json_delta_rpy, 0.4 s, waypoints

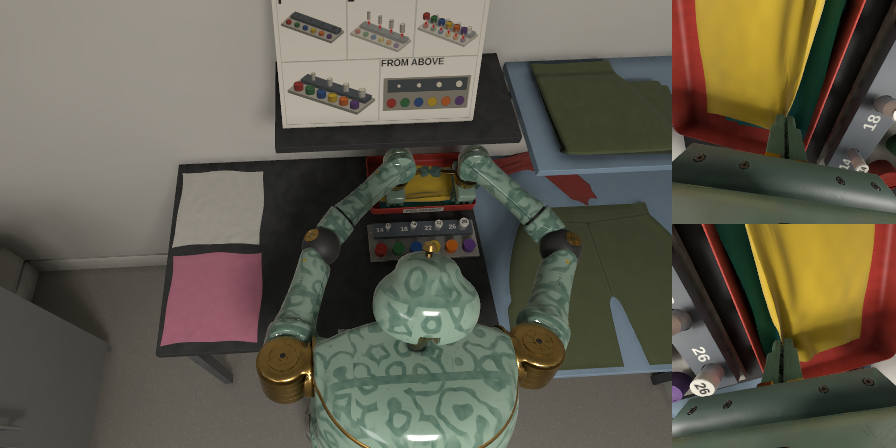R 640 -238 30, 13 0 -99, 99 0 13, 2. L 642 -46 32, 12 0 -99, -99 0 -12, 2. Base. Camera -40 157 1197, 46 -3 -89, -6 -100 0

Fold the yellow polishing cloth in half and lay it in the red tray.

{"right": {"position": {"x": 4.0, "y": -0.2, "z": 4.0}, "rotation": {"roll": -0.1, "pitch": -2.2, "yaw": 0.0}, "grip": 0.04}, "left": {"position": {"x": 4.0, "y": -0.2, "z": 4.0}, "rotation": {"roll": -0.1, "pitch": -1.7, "yaw": 0.0}, "grip": 0.01}, "base": {"forward": 0.0, "left": -0.1, "turn_left": 0.0}}
